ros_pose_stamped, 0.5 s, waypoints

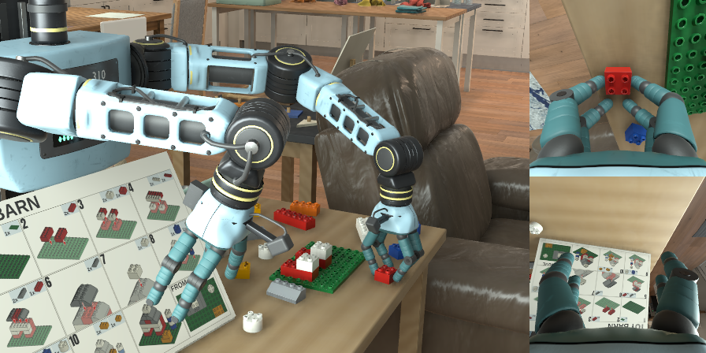R 531 -235 201, -39 -4 -92, 10 -99 0, 112, tips 19 -66 131, 19 66 131, -19 66 131, -19 -66 131. L 570 326 16, 0 0 -100, -99 13 0, 30, tips 18 23 131, 19 -23 131, -19 -15 130, -19 15 130. Base. Camera 1071 -958 626, -50 81 -30, 85 52 1
right_pose: {position: {x: 0.5309, y: -0.2352, z: 0.2010}, orientation: {x: 0.978, y: 0.052, z: -0.200, w: 0.008}}
right_gripper: {position: 0.1117}
right_thumb: {thumb_x: 0.0186, thumb_y: -0.0659, thumb_z: 0.1312}
right_index: {index_x: 0.0186, index_y: 0.0657, index_z: 0.1312}
right_middle: {middle_x: -0.0186, middle_y: 0.0658, middle_z: 0.1312}
right_ring: {ring_x: -0.0186, ring_y: -0.0657, ring_z: 0.1312}
left_pose: {position: {x: 0.5702, y: 0.3260, z: 0.0161}, orientation: {x: -0.661, y: 0.750, z: 0.001, w: 0.003}}
left_gripper: {position: 0.0300}
left_thumb: {thumb_x: 0.0185, thumb_y: 0.0233, thumb_z: 0.1308}
left_index: {index_x: 0.0186, index_y: -0.0229, index_z: 0.1306}
left_middle: {middle_x: -0.0186, middle_y: -0.0147, middle_z: 0.1298}
left_ring: {ring_x: -0.0186, ring_y: 0.0151, ring_z: 0.1298}
base: {forward: 0.0000, left: 0.0000, turn_left: 0.000}

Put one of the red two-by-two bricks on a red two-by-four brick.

right_pose: {position: {x: 0.5308, y: -0.2351, z: 0.2009}, orientation: {x: 0.978, y: 0.052, z: -0.200, w: 0.009}}
right_middle: {middle_x: -0.0186, middle_y: 0.0657, middle_z: 0.1312}
left_pose: {position: {x: 0.5641, y: 0.3222, z: 0.0404}, orientation: {x: -0.681, y: 0.733, z: 0.001, w: 0.002}}
left_gripper: {position: 0.0095}
left_thumb: {thumb_x: 0.0185, thumb_y: -0.0072, thumb_z: 0.1163}
left_index: {index_x: 0.0186, index_y: 0.0209, index_z: 0.1057}
left_middle: {middle_x: -0.0186, middle_y: 0.0205, middle_z: 0.1084}
left_ring: {ring_x: -0.0186, ring_y: -0.0192, ring_z: 0.1091}
base: {forward: 0.0001, left: 0.0000, turn_left: 0.000}
